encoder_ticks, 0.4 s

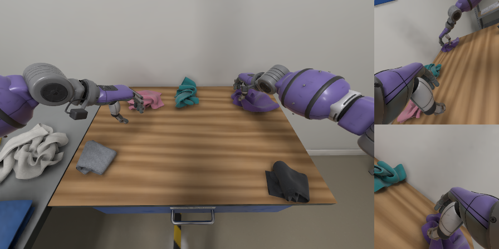R joints 95 40 -81 67 48 -33 38, 717 -236 873, 24 3 -97, 96 12 25, 48, tips 15 16 125, 21 78 125, 4 79 125, -12 79 122. L joints 94 67 -76 114 77 -42 4, 510 181 943, 10 -10 -99, -72 68 -14, 44, tips 15 -17 124, 21 -76 126, 4 -76 125, -13 -77 122. Torso joints 424. Base. Head 0 50. Camera 166 0 1301, 64 0 -77, 0 -100 0
3133,2506,1122,2812,2598,1676,2475,48,15,16,125,21,78,125,4,79,125,-12,79,122,3123,2812,1184,3345,2925,1566,2088,44,15,-17,124,21,-76,126,4,-76,125,-13,-77,122,424,0,0,2048,2047,2616

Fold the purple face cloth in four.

3094,2467,1122,2737,2592,1732,2456,48,15,15,125,21,79,125,4,79,125,-12,79,122,3124,2812,1185,3339,2943,1562,2070,44,15,-17,124,21,-76,126,4,-76,125,-13,-77,122,424,0,0,2048,2047,2614
